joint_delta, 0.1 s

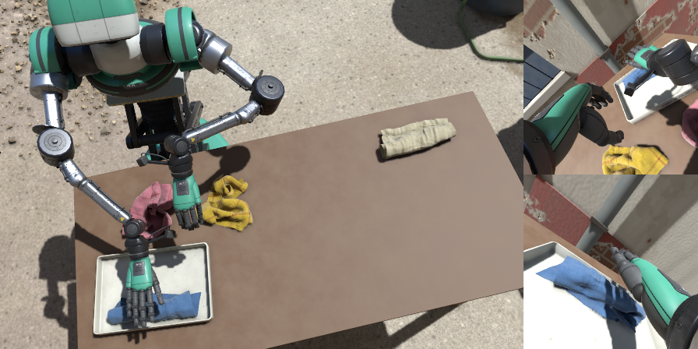R joints 91 2 -112 47 25 -40 94, 762 6 858, 46 1 -89, 89 0 46, 30, tips 55 104 75, 27 144 97, 4 153 102, -18 145 98, -39 120 88. L joints 74 50 -60 116 40 -81 58, 561 147 984, 17 0 -99, -99 1 -17, 62, tips 15 -8 124, 21 -85 125, 4 -85 125, -13 -86 121, -27 -85 110. Torso joints 229. Base. Camera 1014 395 2154, -42 -1 -91, 12 99 -7

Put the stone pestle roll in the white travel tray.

R466489495479436505551501i500500500m500500500r500500500l499502497 L500500500500500500500499t500500500i500500500m500500500r500500500l499496498 B500500500
